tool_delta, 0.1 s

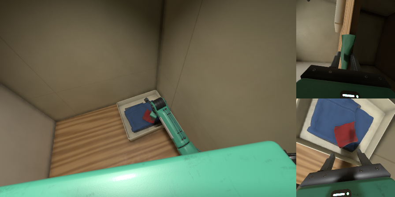R 52 741 428, -5 97 24, 49 -18 85, 72. L -201 920 -89, -13 13 98, 2 99 -13, 32. Base. Head -9 52. Camera 923, 0 79 62, 100 0 0

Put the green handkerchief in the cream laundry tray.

R500500500 L500499501500500500500 B500500500 E501501
